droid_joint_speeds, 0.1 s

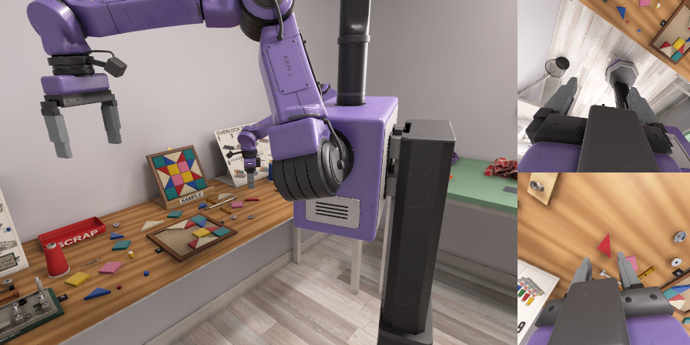R joints 108 56 45 84 85 73 -28, 537 -398 78, 0 0 -100, -47 88 0, 48. L joints 164 -17 -36 93 54 -101 -4, 450 363 450, 0 0 -100, 0 -100 0, 94. Torso joints 836. Base. Camera -88 730 577, 43 -84 -33, -89 -44 -5

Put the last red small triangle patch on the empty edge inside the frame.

[-0.01, -0.01, 0.00, -0.01, 0.01, 0.00, 0.00, 0.49, -0.01, 0.00, 0.00, -0.01, 0.00, 0.00, 0.00, 0.00, 0.000, 0.000, 0.000, 0.00]
